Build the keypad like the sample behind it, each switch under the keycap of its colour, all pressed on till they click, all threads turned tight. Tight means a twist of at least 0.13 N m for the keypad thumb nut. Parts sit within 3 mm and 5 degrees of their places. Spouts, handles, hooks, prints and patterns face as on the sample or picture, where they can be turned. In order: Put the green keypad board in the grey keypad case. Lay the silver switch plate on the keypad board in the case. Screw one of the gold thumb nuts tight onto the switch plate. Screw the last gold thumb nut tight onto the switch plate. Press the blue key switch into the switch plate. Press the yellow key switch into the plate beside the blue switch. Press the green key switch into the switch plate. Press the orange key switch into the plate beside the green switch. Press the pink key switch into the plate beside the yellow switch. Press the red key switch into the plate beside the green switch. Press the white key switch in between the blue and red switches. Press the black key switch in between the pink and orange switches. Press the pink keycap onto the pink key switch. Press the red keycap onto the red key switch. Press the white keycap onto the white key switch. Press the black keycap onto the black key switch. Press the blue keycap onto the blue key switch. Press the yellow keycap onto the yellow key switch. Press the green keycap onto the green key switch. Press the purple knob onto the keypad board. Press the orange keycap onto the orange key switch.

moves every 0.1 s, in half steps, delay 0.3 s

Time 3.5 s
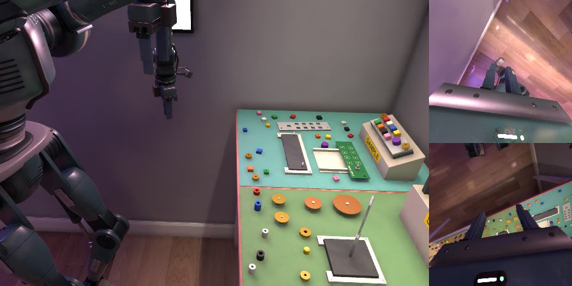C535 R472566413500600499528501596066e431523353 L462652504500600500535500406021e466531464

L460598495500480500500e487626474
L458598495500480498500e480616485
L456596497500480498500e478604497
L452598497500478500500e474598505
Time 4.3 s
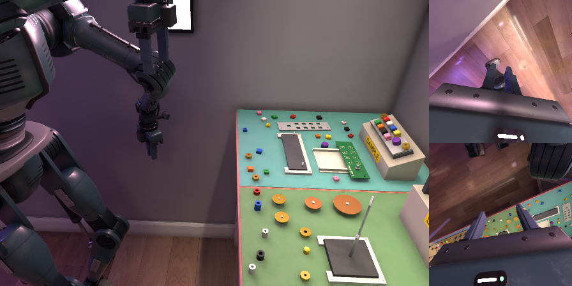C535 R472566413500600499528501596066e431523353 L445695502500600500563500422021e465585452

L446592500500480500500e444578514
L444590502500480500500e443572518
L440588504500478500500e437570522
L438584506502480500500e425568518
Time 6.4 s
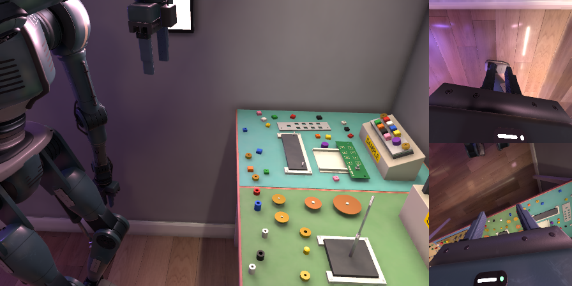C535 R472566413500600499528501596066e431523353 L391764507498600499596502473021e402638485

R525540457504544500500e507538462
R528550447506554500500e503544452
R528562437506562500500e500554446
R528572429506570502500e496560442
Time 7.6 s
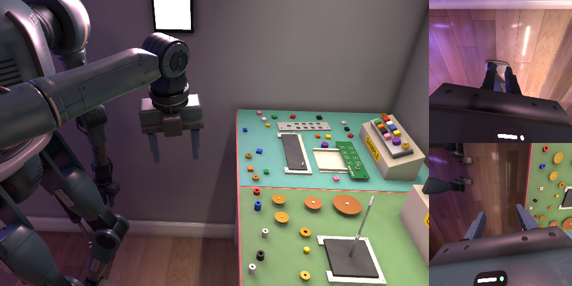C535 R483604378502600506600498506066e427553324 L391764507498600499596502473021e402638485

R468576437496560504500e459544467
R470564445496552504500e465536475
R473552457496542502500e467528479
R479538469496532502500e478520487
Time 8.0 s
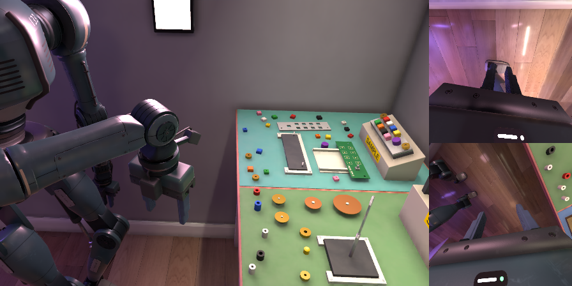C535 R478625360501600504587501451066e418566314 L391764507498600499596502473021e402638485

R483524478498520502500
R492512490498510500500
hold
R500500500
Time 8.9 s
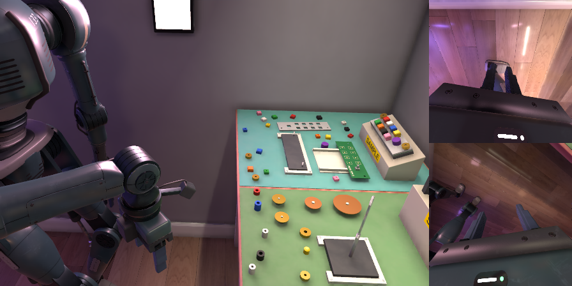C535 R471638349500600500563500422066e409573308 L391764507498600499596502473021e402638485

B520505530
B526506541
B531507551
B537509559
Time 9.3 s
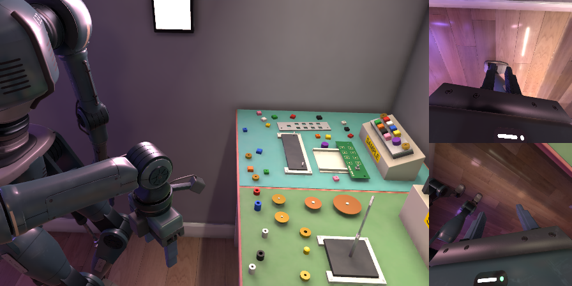C535 R478638353500600500566500425066e415573309 L392764508498600499597502477021e404638486

B542511565
B545512571
B547513575
B549513578
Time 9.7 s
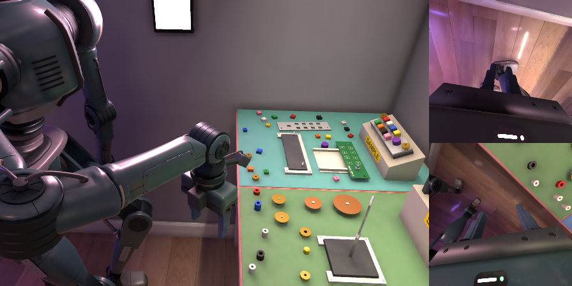C535 R504638371500600500577500437066e446573317 L394764510498600499600502492021e408638490

B549513578
B549514579
B547513576
B545512572
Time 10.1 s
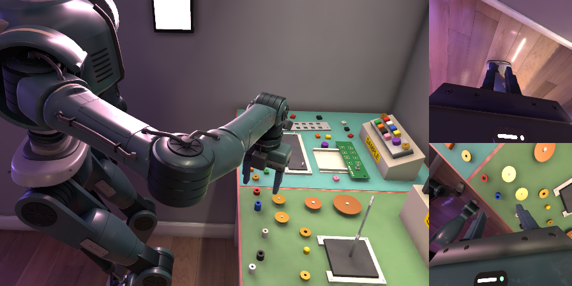C535 R536638404500600500590500456066e490573338 L397764514499600498599502515021e415638498

B542511568
B538510561
B534509553
B528507543
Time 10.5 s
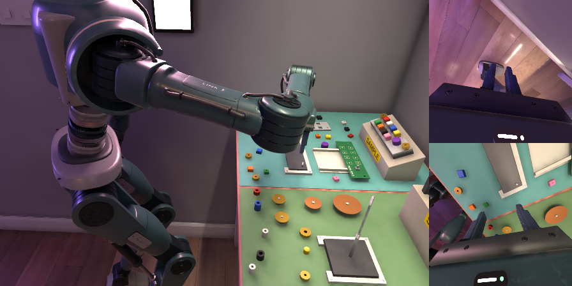C535 R558638444500600500597500477066e530573369 L398764519499600498593502537021e420638508

B522505535
B515503524
B508502514
hold
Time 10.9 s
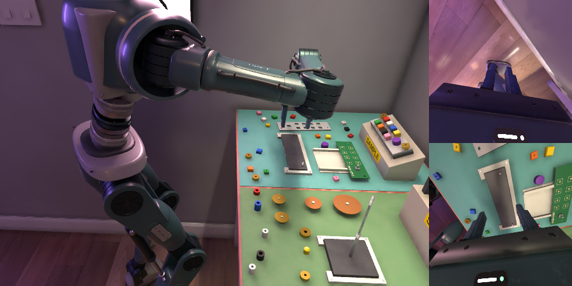C535 R569638474500600500600500494066e556573401 L398764523499600498585502552021e422638516

hold
hold
hold
hold
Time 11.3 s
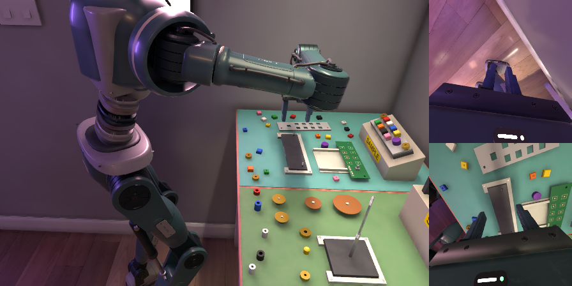C535 R570638479500600500600500496066e559573406 L398764523499600498584502554021e422638517

hold
R520502487500500500497
R543502477498502500500
R567502466
R581500462500500500500
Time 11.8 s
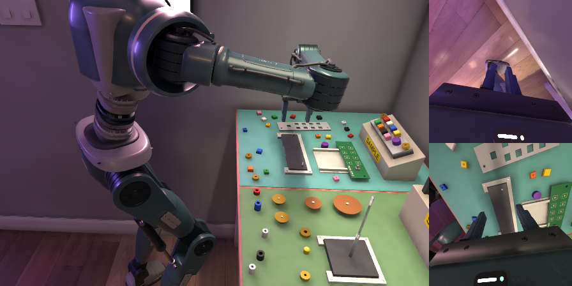C535 R570638479500600500600500496066e559573405 L398764523499600498584502554021e422638517

R591500457
R593500457
R593504457
R593514459
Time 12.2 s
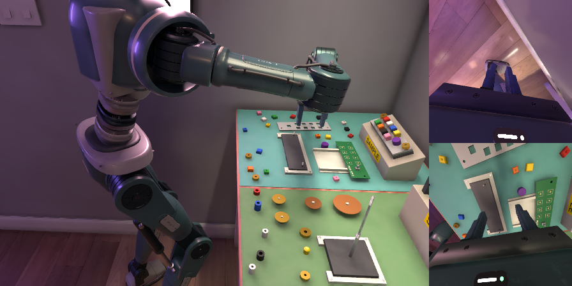C535 R583639472500600499600500495063e559573402 L398764523499600498584502554021e422638517

R579534466
R563552472
R538554483
R516544494
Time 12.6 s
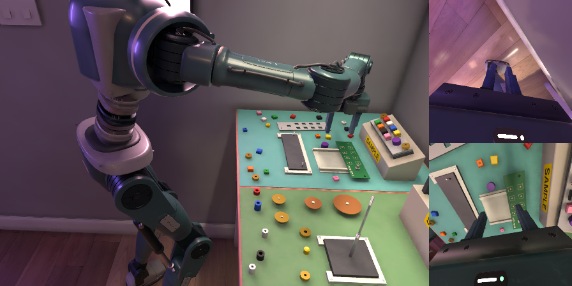C535 R603640463499600499600501495063e559573404 L398764523499600498584502554021e422638517

R504526498
R500510500
hold
hold
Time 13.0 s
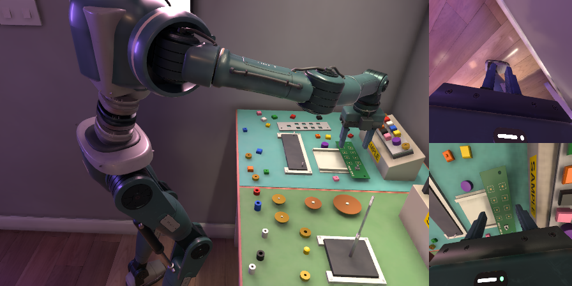C535 R612650458499600500600501495063e559578409 L398764523499600498584502554021e422638517

R500518498
R500536494
R500534496
R500522500
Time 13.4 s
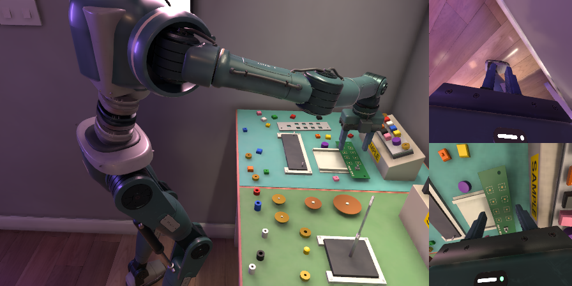C535 R612651458500600499600500495063e558578410 L398764523499600498584502554021e422638517

R500512502
R500506500500498500500
hold
hold
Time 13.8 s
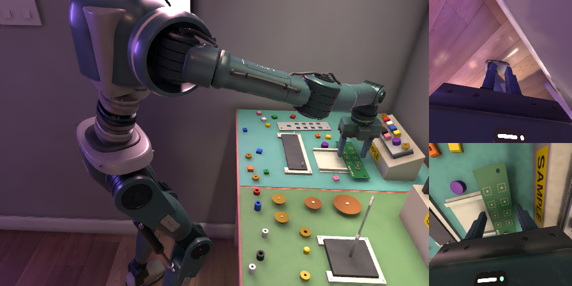C535 R612658458500600499600500495063e558581411 L398764523499600498584502554021e422638517

R500500500500500500479
hold
hold
hold
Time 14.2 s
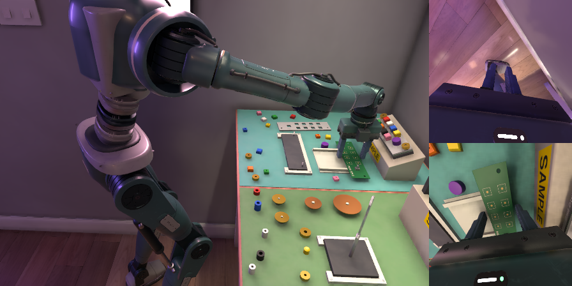C535 R612659458500600499600500496063e558582411 L398764523499600498584502554021e422638517

R500498500
R500482500
R494464502
R466462509
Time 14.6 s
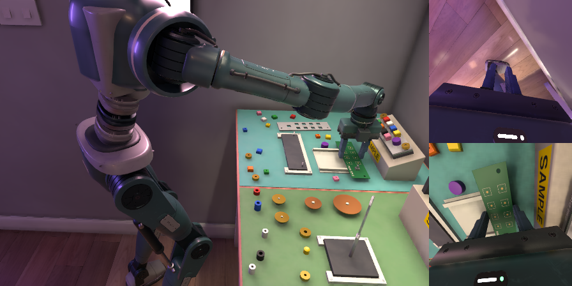C535 R612659458500600499600500496053e558582411 L398764523499600498584502554021e422638517

R432472516
R413484521
R405494523
R401500523
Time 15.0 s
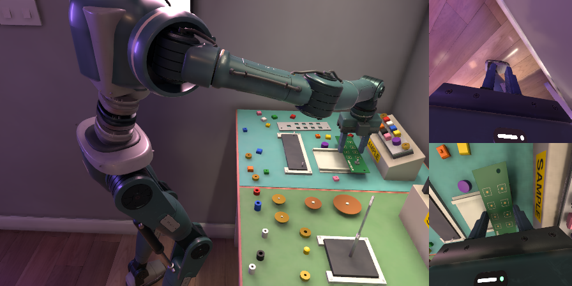C535 R609653459500600499600500496053e558579407 L398764523499600498584502554021e422638517

R405500523
R407502523e498498488
R415504521e500498496
R434508516
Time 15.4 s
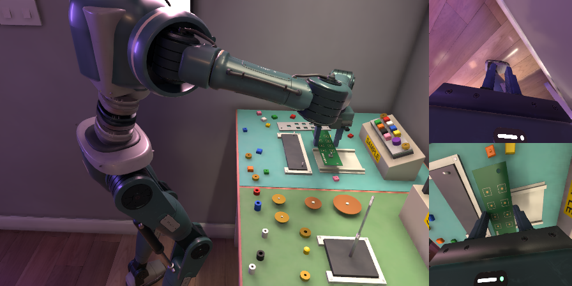C535 R589651463500600499600500496053e557577398 L398764523499600498584502554021e422638517

R456510511
R478508507
R492504502
hold
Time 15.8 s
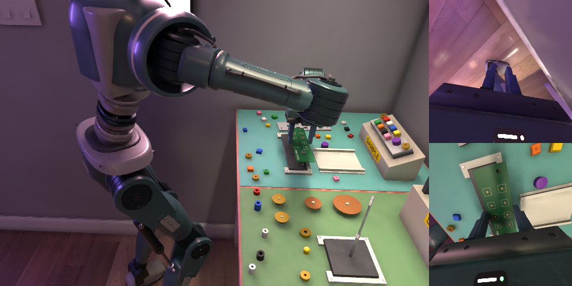C535 R572652468500600499600499496053e557578397 L398764523499600498584502554021e422638517

hold
R500502500
R500506500
R500506500
R500504500
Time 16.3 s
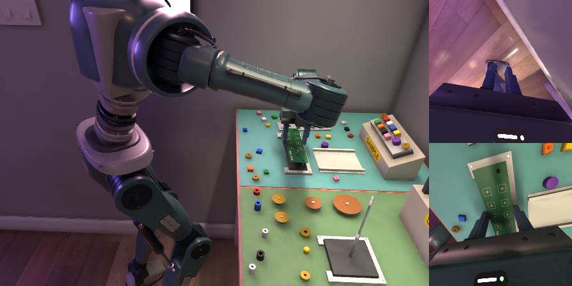C535 R569653468500600499600500496053e557578397 L398764523499600498584502554021e422638517

R500506500
R500508500
hold
hold
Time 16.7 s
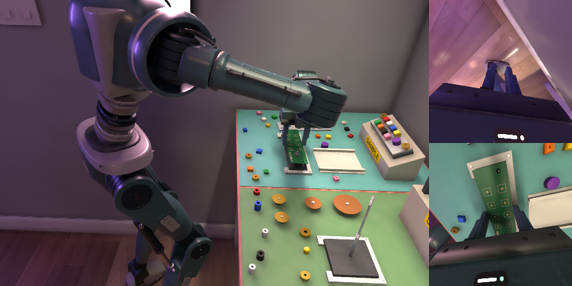C535 R569654468500600499600500496053e557579397 L398764523499600498584502554021e422638517

hold
R500510500
R500518500
R500516500
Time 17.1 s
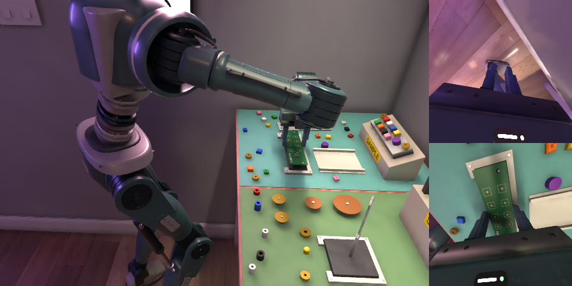C535 R569655468500600499600500496053e557579398 L398764523499600498584502554021e422638517

R500508500
R500504500
hold
hold
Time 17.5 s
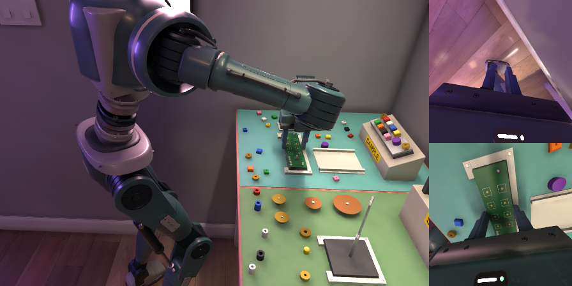C535 R569658468500600499600500496053e556580398 L398764523499600498584502554021e422638517

R500500500500500500510
R500500500500500500509
hold
hold
R500492500
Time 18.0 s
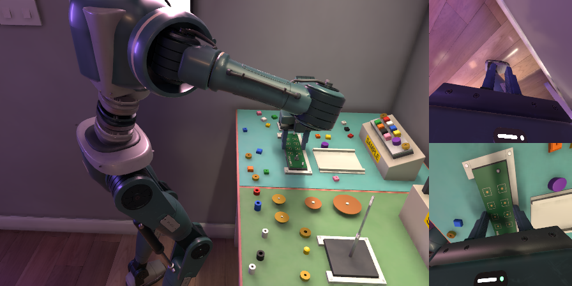C535 R569658468500600499600500496057e556581398 L398764523499600498584502554021e422638517

R500480502
R504474510500508500500
R511480520500522500500
R515488530500532500503
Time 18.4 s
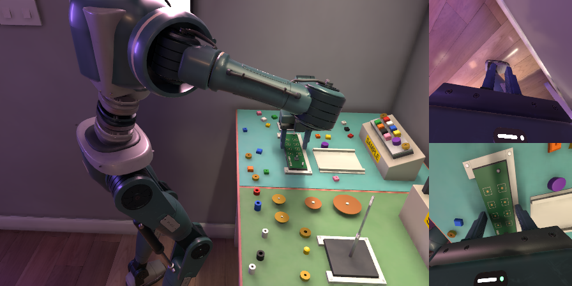C535 R569657468500600499600500496062e556580398 L398764523499600498584502554021e422638517

R513494532500536500500
R515496532500536500500
R515498532500536500500
R515500532500536500500
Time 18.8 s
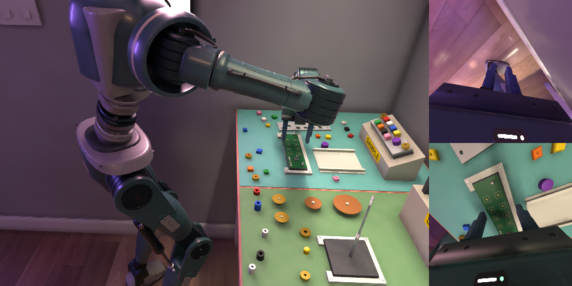C535 R571653473500600499598500479065e557580401 L398764523499600498584502554021e422638517

R515500532500536500500
R515500534500536500500
R515500534500536500500
R515500532500534500500
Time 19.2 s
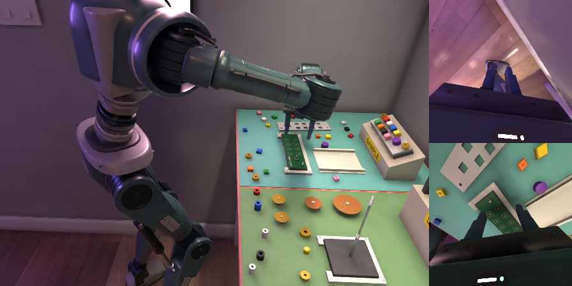C535 R574653480500600499588500453065e558581408 L398764523499600498584502554021e422638517

R515500532500534500500
R515500532500536498500
R515500532500536498500
R515500532500536500500
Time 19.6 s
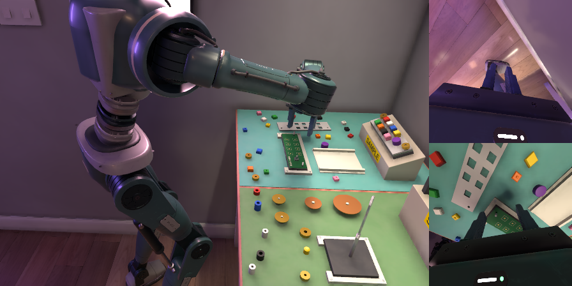C535 R577653487500600499572500431065e558582416 L398764523499600498584502554021e422638517

R515500534500536500500
R515500534500536500500
R515502532500534500500
R515502532500534498500
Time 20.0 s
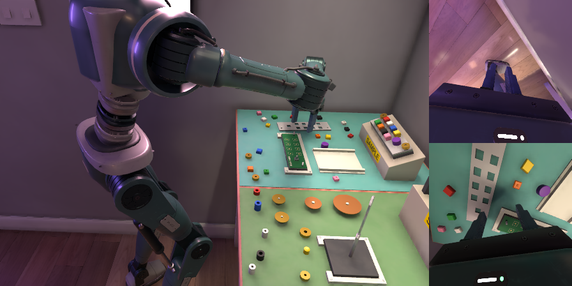C535 R581653494500600499550499414065e557583424 L398764523499600498584502554021e422638517

R515504532500536498500
R515506532500536500500
R513510528500536500500
R509510520500528498500
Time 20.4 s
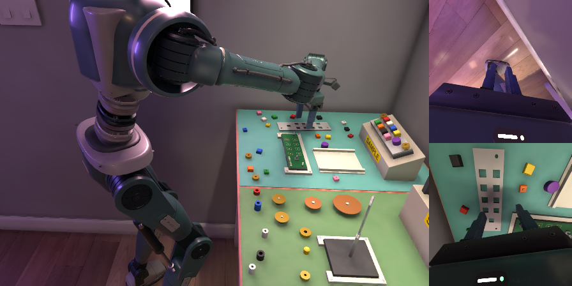C535 R584653501500600499526499403065e555583433 L398764523499600498584502554021e422638517

hold
R500500502500502500500
hold
hold
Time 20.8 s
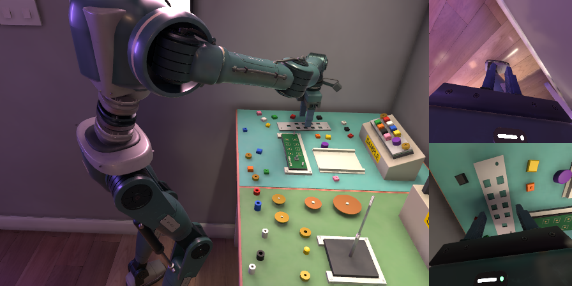C535 R586655506500600499503499400065e552584442 L398764523499600498584502554021e422638517

R500516500
R502528498
R500530500
R500520502
R498514500
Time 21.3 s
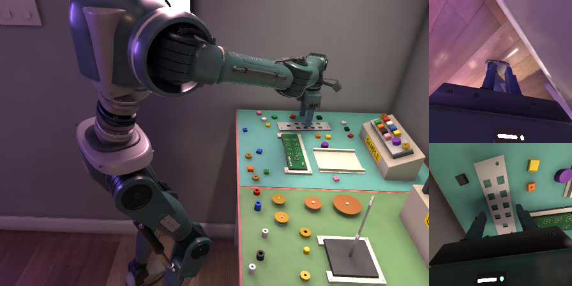C535 R586656506500600499503499400065e551585443 L398764523499600498584502554021e422638517

hold
R500502500
R500500500500500500477
hold
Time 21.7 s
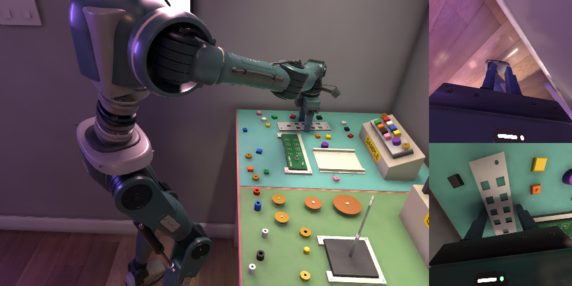C535 R586661506500600499503499400065e550587444 L398764523499600498584502554021e422638517

hold
hold
R500498500
R500484500
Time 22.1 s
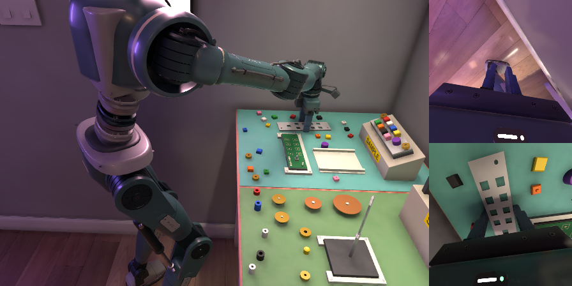C535 R586661506500600499503499400054e550587444 L398764523499600498584502554021e422638517

R500468500500498500500
R498462494500486500500
R496464488500472500500
R491470478500464500500
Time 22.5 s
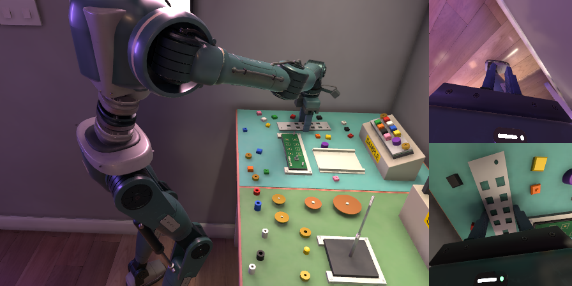C535 R586660506500600499503499400054e550586444 L398764523499600498584502554021e422638517

R487480470500464502500
R485488464500466502500
R485492462500464500500
R483494464500464500500
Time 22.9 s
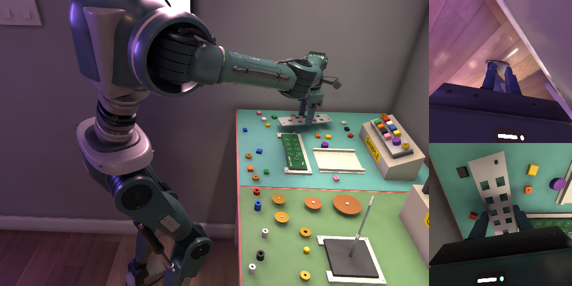C535 R585652504500600499521499402054e554583438 L398764523499600498584502554021e422638517

R483496464500464502500
R483498462500464502500
R485500462500464500500
R485500462500464500500
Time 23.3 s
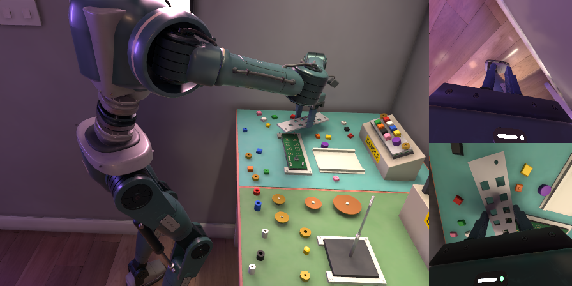C535 R582650496500600499546499411054e557582427 L398764523499600498584502554021e422638517

R483498462500466500500
R483498462500466500500
R483500462500464500500
R485500464500464502500
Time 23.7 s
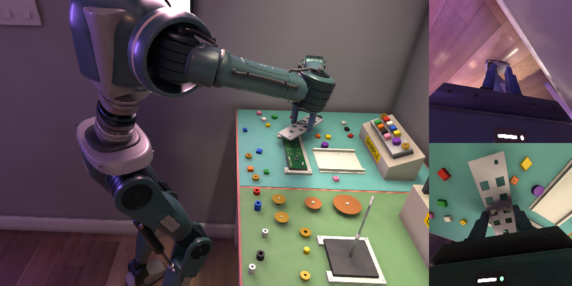C535 R578650488500600499569499428054e558582417 L398764523499600498584502554021e422638517

R485500464500466502500
R485500462500466500500
R485500462500464500500
R483502462500464500500e497488466
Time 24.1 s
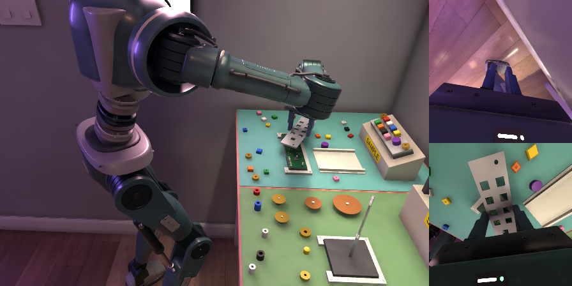C535 R575650480500600499586500449054e558581408 L398764523499600498584502554021e422638517

R483504464500466500500
R487506468500466500500
R487508472498468502500
R491506482500480500500
